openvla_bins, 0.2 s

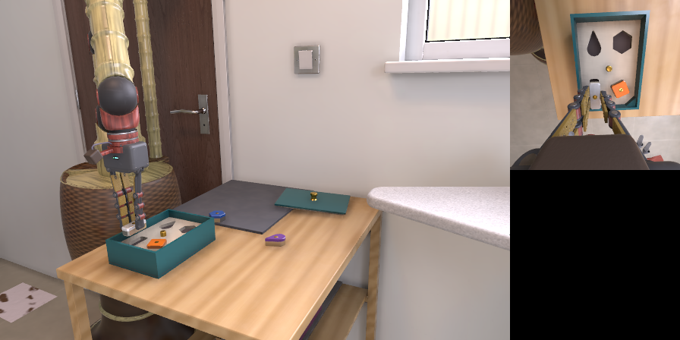R -277 112 904, 4 96 26, 87 10 -48, 21. Camera 436, -3 -96 -27

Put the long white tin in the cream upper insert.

127 143 133 130 129 129 25
